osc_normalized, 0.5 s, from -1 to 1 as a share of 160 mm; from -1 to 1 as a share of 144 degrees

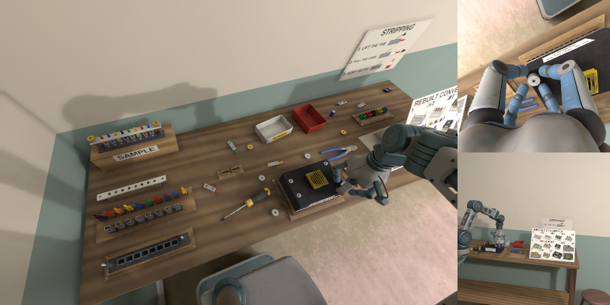R 421 315 104, 0 0 -100, -31 95 0, 37, tips 0 -28 157, 27 0 157, 0 28 157, -28 0 157. Base. Head 70 58. Camera -36 228 696, 18 50 -85, 94 -34 0

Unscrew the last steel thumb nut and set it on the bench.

[0.000, -0.002, 0.000, 0.000, 0.001, -0.446, 0.55, 0.000, 0.000, 0.000, 0.000, 0.000, 0.000, 0.000, 0.000, 0.000, 0.000, 0.000, 0.000, 0.000, 0.000, 0.000, 0.000, 0.000]
